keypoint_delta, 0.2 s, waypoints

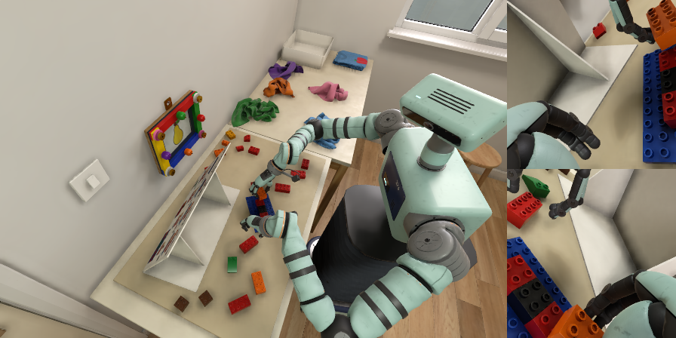R 79 800 558, 1 100 0, -92 1 -39, 26, tips 13 20 104, 18 59 105, 4 59 105. L 51 801 394, -1 100 0, 83 1 -56, 41, tips 13 -12 104, 17 -67 105, 3 -66 105. Base. Camera 868, 5 76 65, 100 -6 0

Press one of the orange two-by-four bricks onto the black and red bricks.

R501502474486500490510499508t502520494i499487496m501493498 L492504485500499489506500510t500500500i500499500m500500500 B500500500
